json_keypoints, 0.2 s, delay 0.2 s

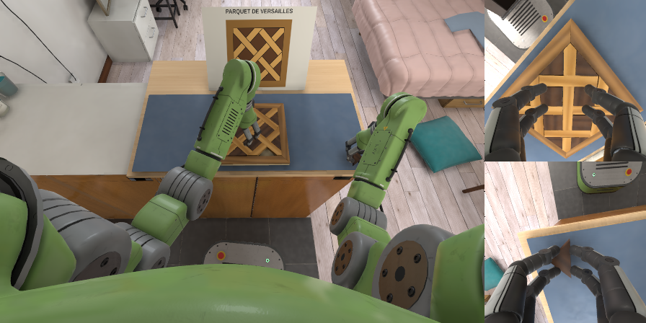R 490 -364 45, 0 0 -100, 4 100 0, 13, tips 19 -15 146, 18 14 147, -18 15 146, -18 -15 146. L 515 46 94, 0 0 -100, 63 77 0, 56, tips 18 36 146, 18 -36 146, -18 -36 146, -18 36 146. Base. Head 5 64. Camera 95 4 750, 43 4 -90, 9 -100 0
{"right": {"points": [490.5, -364.6, 165.1, 489.8, -380.8, 45.1, 491.1, -347.9, 45.2], "thumb": [18.8, -14.9, 146.2], "index": [18.4, 13.9, 146.5], "middle": [-18.4, 14.9, 146.0], "ring": [-18.4, -15.4, 146.3]}, "left": {"points": [515.4, 46.4, 214.0, 539.7, 75.9, 94.0, 491.2, 16.8, 94.0], "thumb": [18.3, 36.4, 146.5], "index": [18.4, -36.1, 146.3], "middle": [-18.4, -36.0, 146.3], "ring": [-18.4, 36.2, 146.4]}, "base": [0.0, 0.0, 0.000], "head": [0.095, 1.122]}

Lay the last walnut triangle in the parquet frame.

{"right": {"points": [484.2, -295.5, 193.5, 489.8, -305.1, 73.5, 483.1, -285.9, 73.4], "thumb": [18.6, -7.7, 143.2], "index": [18.4, 1.2, 141.7], "middle": [-18.4, 2.8, 140.7], "ring": [-18.4, -3.1, 140.9]}, "left": {"points": [516.7, 124.5, 217.3, 540.7, 154.8, 97.3, 491.8, 95.1, 97.3], "thumb": [18.3, 37.0, 146.5], "index": [18.4, -36.0, 146.3], "middle": [-18.4, -36.3, 146.4], "ring": [-18.4, 36.0, 146.4]}, "base": [0.1, 0.0, 0.000]}
